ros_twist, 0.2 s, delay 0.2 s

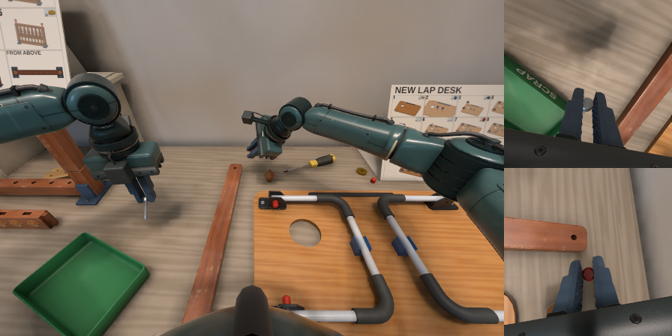R 617 2 100, 39 49 -78, 87 8 48, 13. L 398 227 141, 0 -1 -100, 12 -99 1, 12. Base. Head 0 40. Camera 114 0 457, 77 0 -64, 0 -100 0

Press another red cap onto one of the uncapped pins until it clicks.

right_twist: {linear: {x: -0.015, y: 0.009, z: 0.016}, angular: {x: -0.30, y: -0.46, z: 0.48}}
right_gripper: {position: 0.000}
left_twist: {linear: {x: 0.000, y: 0.000, z: 0.000}, angular: {x: 0.00, y: 0.00, z: 0.00}}
left_gripper: {position: 0.000}
cmd_vel: {linear: {x: 0.000, y: 0.000}, angular: {z: 0.00}}
head: {pan: 0.00, tilt: 0.00}
